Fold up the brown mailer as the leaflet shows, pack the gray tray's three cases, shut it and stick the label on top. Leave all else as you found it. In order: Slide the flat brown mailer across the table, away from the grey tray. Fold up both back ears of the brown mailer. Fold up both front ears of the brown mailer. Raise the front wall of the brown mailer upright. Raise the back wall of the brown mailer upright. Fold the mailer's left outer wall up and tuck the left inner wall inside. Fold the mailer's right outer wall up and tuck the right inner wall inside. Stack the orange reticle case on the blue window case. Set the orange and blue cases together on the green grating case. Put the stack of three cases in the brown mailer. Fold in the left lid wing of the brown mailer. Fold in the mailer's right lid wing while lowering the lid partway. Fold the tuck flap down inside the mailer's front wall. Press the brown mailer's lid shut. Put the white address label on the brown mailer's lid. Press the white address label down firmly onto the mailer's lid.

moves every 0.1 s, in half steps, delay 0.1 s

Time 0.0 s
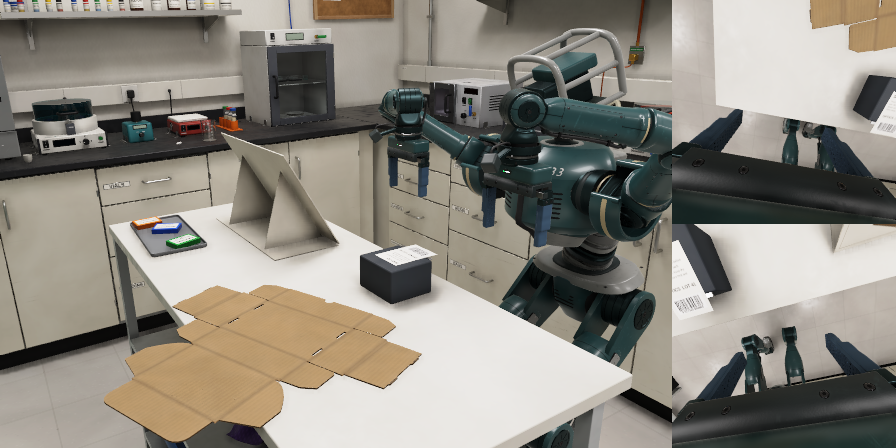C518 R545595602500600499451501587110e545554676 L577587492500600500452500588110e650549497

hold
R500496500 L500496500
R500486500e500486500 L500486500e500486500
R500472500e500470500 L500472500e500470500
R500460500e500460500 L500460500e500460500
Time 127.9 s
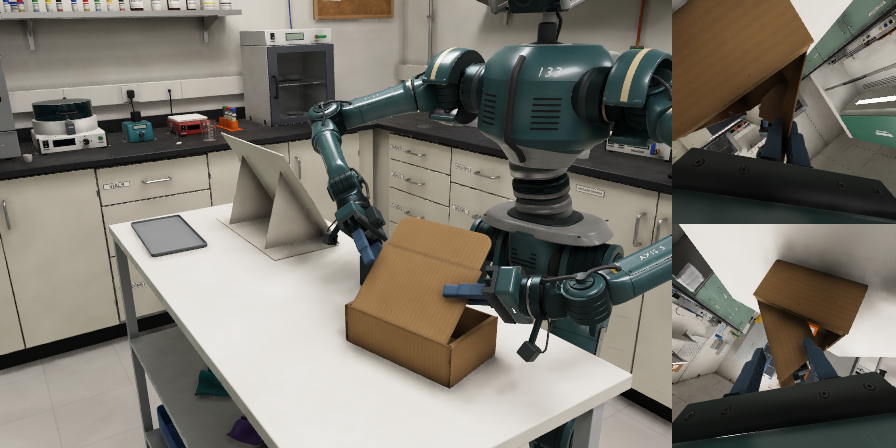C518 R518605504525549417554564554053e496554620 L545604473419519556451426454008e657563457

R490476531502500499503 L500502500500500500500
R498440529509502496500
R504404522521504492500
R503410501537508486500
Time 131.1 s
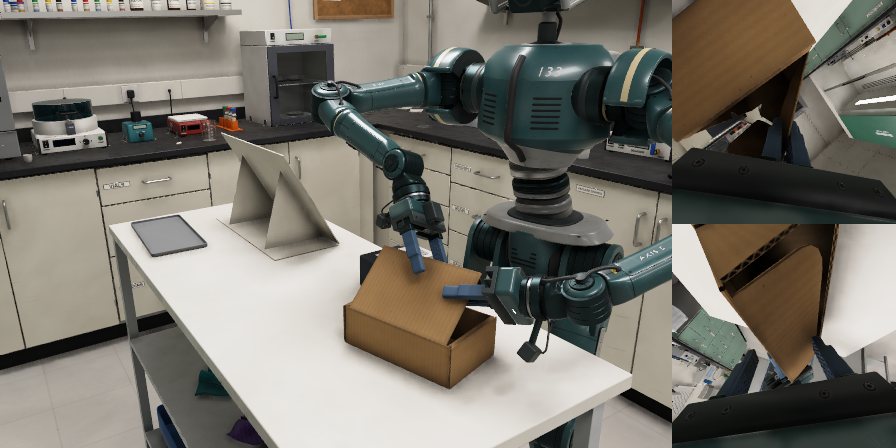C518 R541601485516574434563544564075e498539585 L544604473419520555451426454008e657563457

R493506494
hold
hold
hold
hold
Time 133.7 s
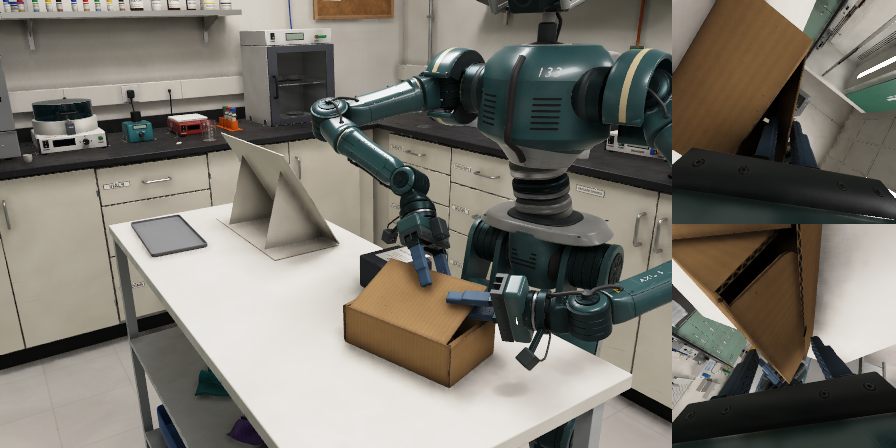C518 R544611491515572432560548564072e498549589 L547610475415513552470408474018e662581468

L538492475e531500508
L546492470e535500508
L548492469e533500509
L549492471500502500500e530500510
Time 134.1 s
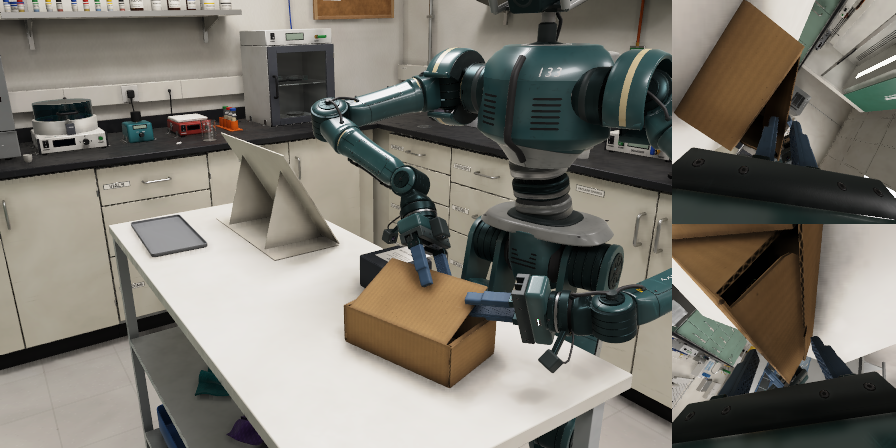C518 R545611491515571432560549564073e498549589 L555609470415513551470408474018e668581470

L547492472e528500511
L546486470e528500513
R501504502504500499500 L541482474e527496509
R508508510510500492500 L526488484
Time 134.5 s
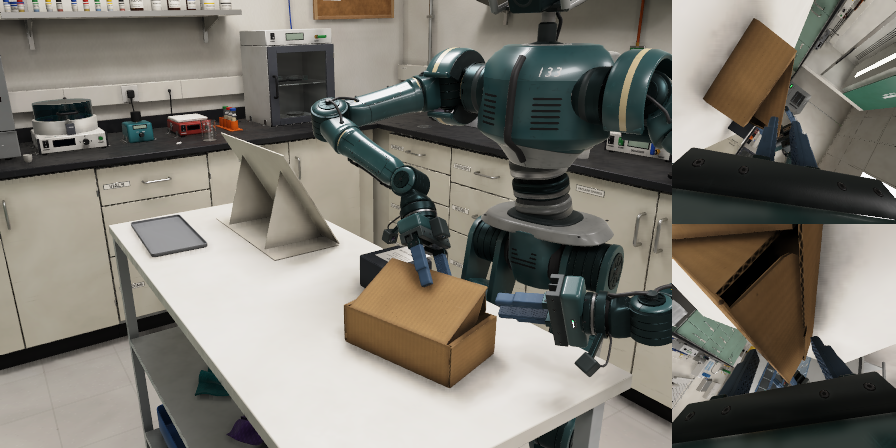C518 R545611491515572432560548564073e498549589 L566606464415513552470408474018e674581472

R515516518518500485500 L509496495
R515520516521500481500
R511522511521500481500
R507520508518500485500e504482481
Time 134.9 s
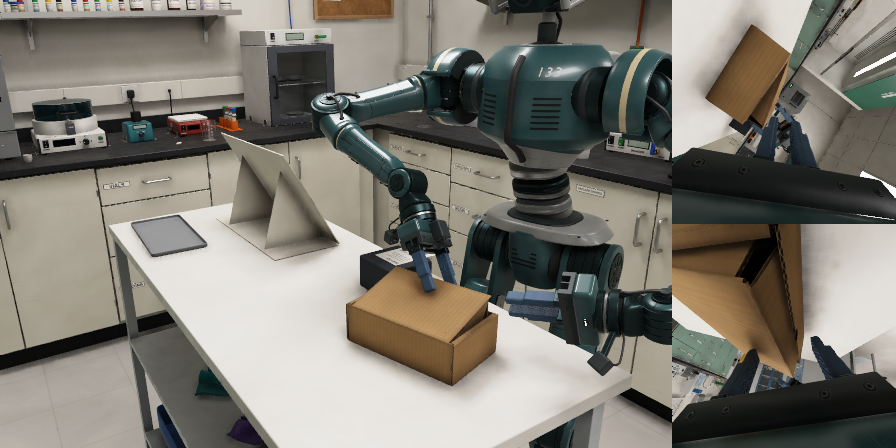C518 R547614494523577441564534569073e498546587 L568605462416513552470408474018e677580473

R504516505514500486500e504486483
R503516503513500489500
R501514504511500489500
R501512504510500492500
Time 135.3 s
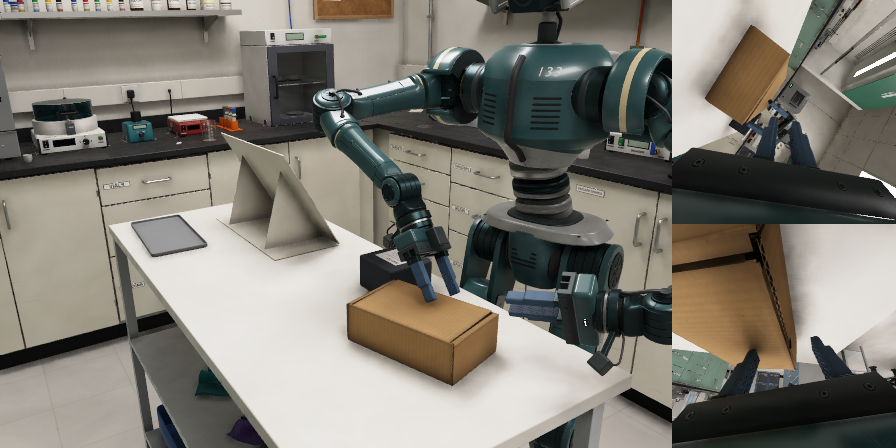C518 R548618495531580449567520572073e499543584 L568605462416513552470408474018e676580473

R501508502507500495500
R500506500503500497500
R500504500
R500492500
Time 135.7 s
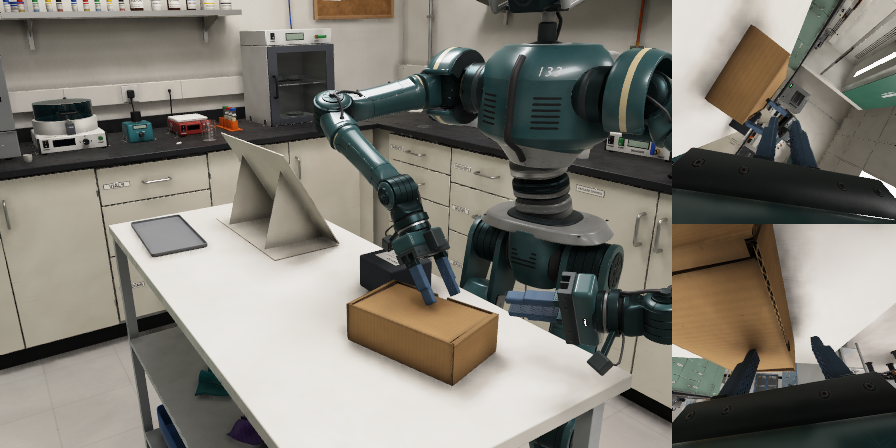C518 R548618495534581452567515573072e499544584 L568605463416513552470408474018e676580473

R498476501504500500490
R488450502507502502500
R477438507510502503480
R471450507510500503500
